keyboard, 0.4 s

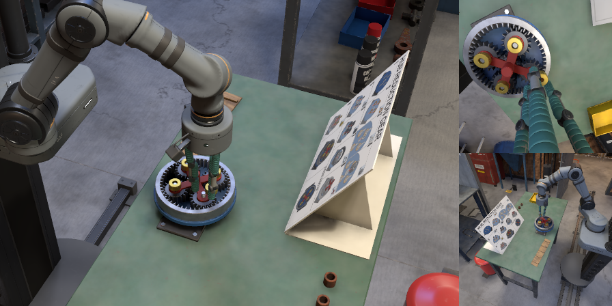R -16 1021 952, 0 100 0, 100 0 -1, 31. Base. Camera 1135, 2 70 72, 100 -3 0

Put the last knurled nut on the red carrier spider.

> a12 f7 w2 q35 x12
